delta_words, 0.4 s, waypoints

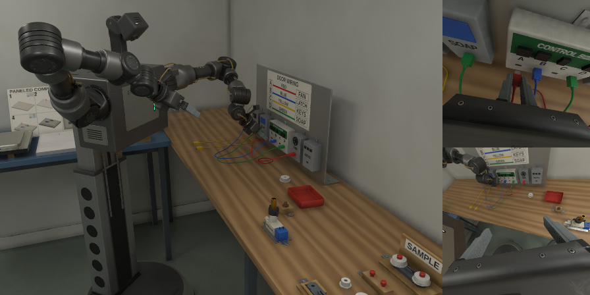R -133 359 1335, 53 61 59, 72 5 -69, 110. L 201 652 1890, 66 71 23, 33 0 -94, 17. Base. Camera 1568, -1 35 94, 100 2 0

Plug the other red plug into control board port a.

R right 0 L right 16 away 4 tipaway 0 close 17 B500500500
